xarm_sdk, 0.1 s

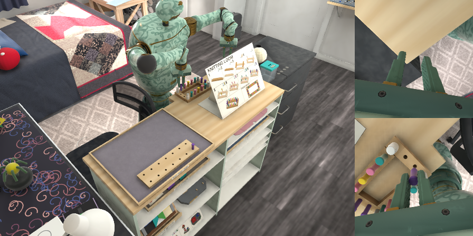R 325 -121 96, 1 -1 -100, -62 -78 0, 14. L 358 332 101, -1 0 -100, -86 -50 0, 28. Base. Camera 1181 -1167 1050, -48 56 -67, 77 64 -2
right.set_servo_cartesian([324.8, -121.4, 95.6, 179.9, -0.5, -38.4])
right.set_gripper_position(106)
left.set_servo_cartesian([357.9, 331.9, 101.3, 179.8, 0.4, -59.7])
left.set_gripper_position(214)
base.move(0.0, 0.0, 0.0)

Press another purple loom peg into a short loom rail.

right.set_servo_cartesian([319.5, -115.9, 78.7, 180.2, 0.3, -38.3])
right.set_gripper_position(0)
left.set_servo_cartesian([358.0, 331.5, 101.3, 179.8, 0.3, -59.7])
